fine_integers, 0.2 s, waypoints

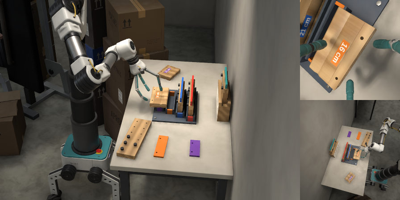R 436 -146 89, 45 0 -89, -89 -1 -45, 94, tips 0 -53 199, 46 26 199, -46 27 199. Base. Camera 670 -2066 1381, -10 82 -57, 99 13 0
43641,-14555,8864,-19766,19526,-4702,9365,0,-5322,19941,4601,2629,19904,-4635,2666,19928,0,0,0

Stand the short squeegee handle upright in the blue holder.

42092,-14056,8625,-17537,17375,-7425,7255,0,-4122,19941,3501,2029,19904,-3534,2066,19928,-22,1,-2
